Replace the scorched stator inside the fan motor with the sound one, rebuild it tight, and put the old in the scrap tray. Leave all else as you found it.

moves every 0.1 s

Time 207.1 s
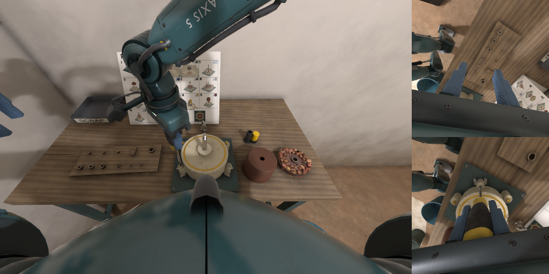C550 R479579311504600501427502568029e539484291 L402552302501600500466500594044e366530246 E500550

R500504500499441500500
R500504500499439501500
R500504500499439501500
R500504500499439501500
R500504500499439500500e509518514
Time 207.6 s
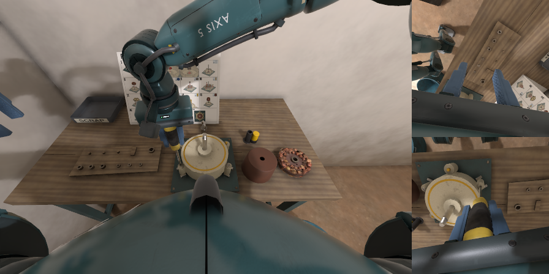C550 R479578311504600501405504469029e546493300 L402552302500600500466500594044e366530246 E500550

R500504500499438500500e508517512
R500504500499438501500e508518512
R500504500499439501500
R500504499499439501500
R500504499499439501500
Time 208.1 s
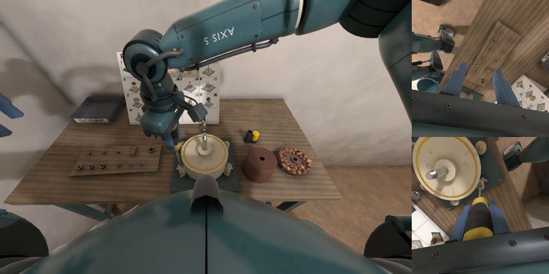C550 R479578311503600501484502401029e550501305 L402552302500600500466500594044e366530246 E500550

R500504499499439501500
R500504500499439500500
R500504500499438500500e504516507
R500504500498438501500e504515506
R500504500498439501500e504515506
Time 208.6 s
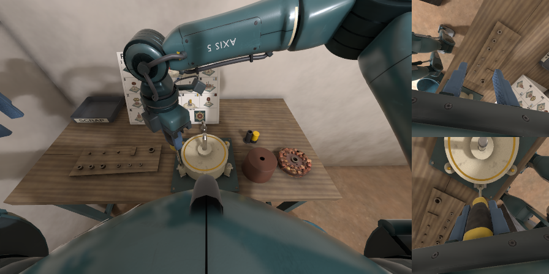C550 R479578311503600501580498439029e552509309 L402552302500600500466500594044e366530246 E500550

R500504499499439501500e503516506
R500504499499439501500e503515505
R500504499499439501500
R500504500498439501500
R500504500498442500500
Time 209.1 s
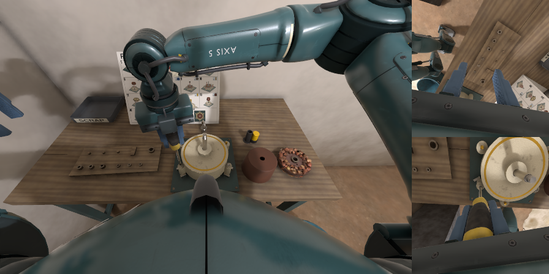C550 R479578310503600501591497541029e553515311 L402552302500600500466500594044e366530246 E500550

R500504500498463500500
R500504499499485501500
hold
hold
R500500499499499500500
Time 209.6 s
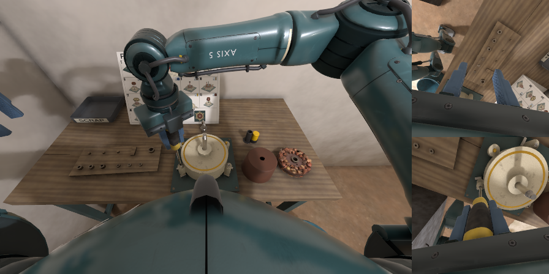C550 R479578310503600501580497560029e553517312 L402552302500600500466500594044e365530246 E500550

R500497499499503500500
R500496499499523500500
R500497499500546500500e500488497
R500499500500558500500
R500499500501560500500
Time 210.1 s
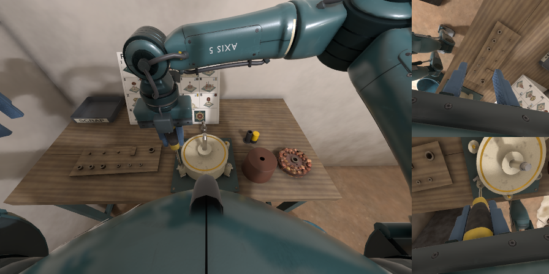C550 R479577310503600500600497500029e553514311 L402552302500600500466500594044e366530246 E500550

R500500501501560500500
R500500501500559499500e498486495
R500500501500560499500
R499499500501560500500
R500499500501560500500
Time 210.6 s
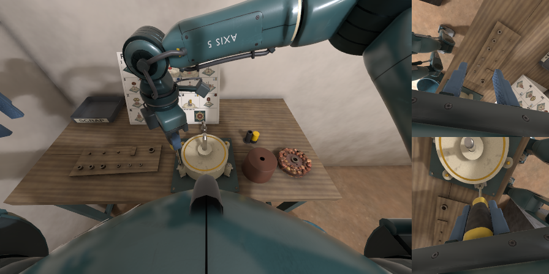C550 R479577310503600501547499412029e552507308 L402552302500600500466500594044e366530246 E500550

R500500500500560500500e496484492
R500500500500560500500
R500500501501560499500
R501499501500560499500
R500500500500560500500
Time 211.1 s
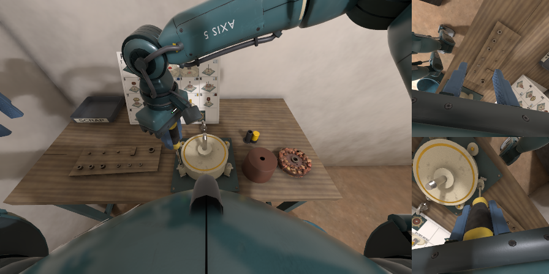C550 R479577311504600501453502412029e550499304 L402552302501600500466500594044e366530246 E500550

R500500500501560500500
R500500500501560499500e490481486
R500499500500560499500
R500499500500560500500
R501500500500560500500
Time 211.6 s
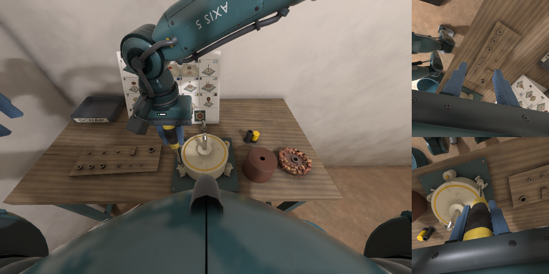C550 R479577311504600501400504500029e545490297 L402552302500600500466500594044e366530246 E500550

R501500500500560499500
R500500500500560499500
R500500500501555500500
R500502500501535500500
R500504500500514500500
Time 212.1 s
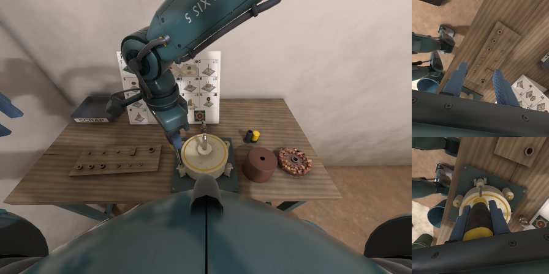C550 R480578311504600501443502582029e539483290 L402551302500600500466500594044e366530246 E500550

R500505500
R500505500500496500500e503505507
R500504500500475500500e510512515
R500504500499453500500
R501504500499441501500
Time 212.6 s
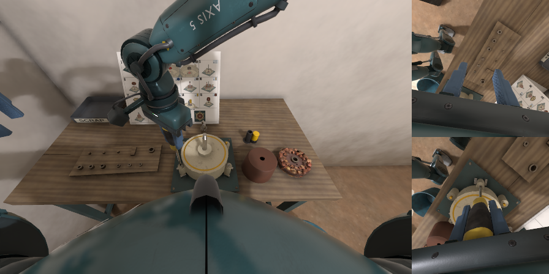C550 R479578311504600501414503551029e542487294 L402552302500600500466500594044e366530246 E500550

R501504500499438501500
R500504500499437500500
R500504500499437500500
R500504500499438500500
R501504500499438501500e508518512
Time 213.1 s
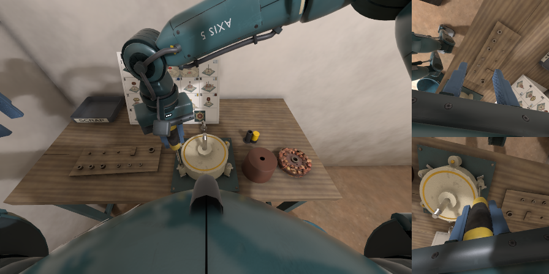C550 R479578311504600501410504456029e548496302 L402552302501600500466500594044e366530246 E500550

R500504500499438501500
R500504499499437500500
R500504499499437500500
R500504500499438501500
R501504500499438501500e506517508
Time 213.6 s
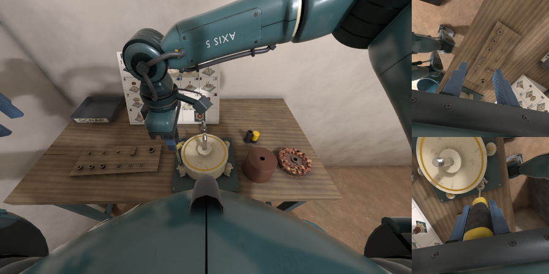C550 R479578311503600501509501400029e551505307 L402552302500600500466500594044e366530246 E500550

R500504500499438501500e504515507
R500504499499438500500e504516507
R500504499499438500500e503516506
R501504500498437501500e503517506
R501504500498437501500e503515505
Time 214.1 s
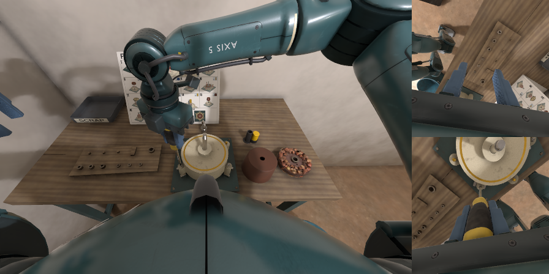C550 R479578310503600501593498464029e553511310 L402552302500600500466500594044e366530246 E500550

R500504499499438500500
R500504499499438500500
R500504499498438500500
R501504500498438500500
R501504500498437501500
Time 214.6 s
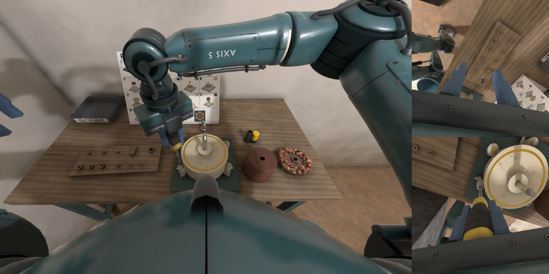C550 R479578310503600501575497566029e553517312 L402552302500600500466500594044e366530246 E500550

R500504500498441501500e501511503
R500504499499462500500
R500504499499485500500
hold
hold
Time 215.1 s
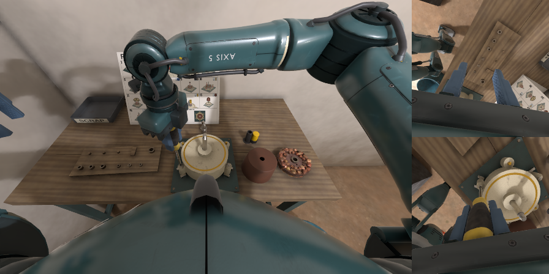C550 R479578310504600501539498592029e553520313 L402552302500600500466500594044e366530246 E500550

R500497499 L521505505500498500520
R500489499499499500500 L543510510500497501500
R501482499 L555512512500497501500
R504479500500501500500 L555511511500497500500
R515477496500511500500 L554512511500497499500e517475537
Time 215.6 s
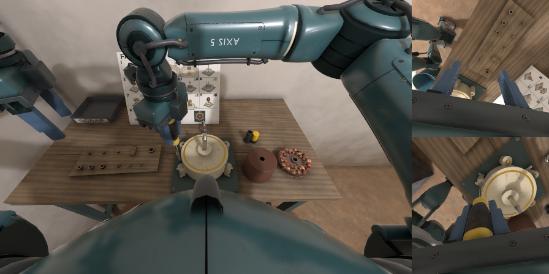C550 R480571310504600500541499591029e554517312 L425557307499600500462500592064e369522258 E500550

R529476490500522500500 L555512511500497499500e521473538
R543482485499531500500 L556512512501497499500
R550489483499537500500e551486489 L556512511501497499500
R553493482499539500500e554488485 L554512512500497499500
R553494482499540500500e555489480 L554512512500497500500
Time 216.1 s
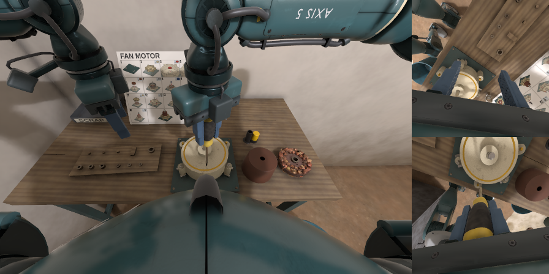C550 R500563303502600499582499558029e576510307 L450562312499600500457500590064e383510279 E500550

R553494482499540500500 L555512512500497500500
R553494483499540500500 L555512511500497499500
R554493486499540499500 L554511511501496499500
R554494489499540499500e553500461 L554512511501496499500e549494529
R554494492499540500500e551504456 L554512512500497499500e551496526
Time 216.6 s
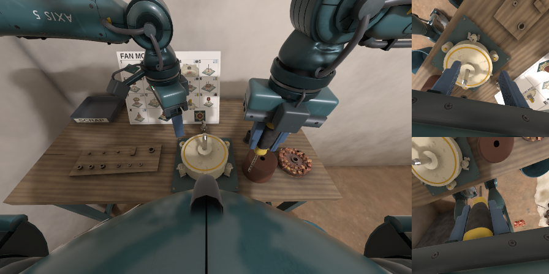C550 R531560295500600498598500482029e604508291 L481569319499600500451500587064e407505298 E500550

R554494495499540500500e548509452 L552514511500498500500
R553494498499540499500 L543523509500498500500
R552494500499540499500 L532531507501498499500
R551493503500540499500 L516523504
R552493506500539499500 L505509502
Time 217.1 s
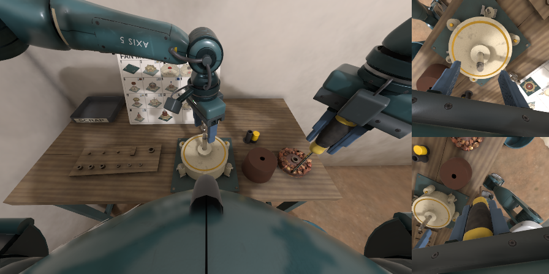C550 R559556294499600499561500421029e626516266 L498580323500600500448500586064e427509308 E500550

R553494508500539499500
R554494510499540499500 L499500500500500500500
R554494512499540499500
R553493512500539499500
R548494510500535499500
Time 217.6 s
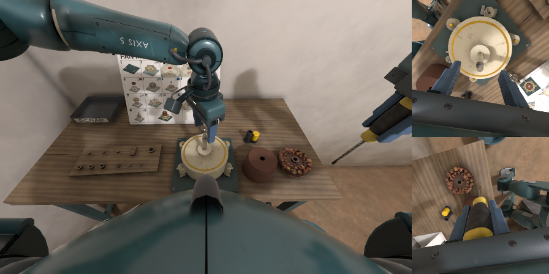C550 R583553299499600500501500400029e633528249 L498580323500600500448500586064e427509308 E500550

R542495508500531499500
R534496507499525499500
R520497505500515499500
R507499503500505499500
hold
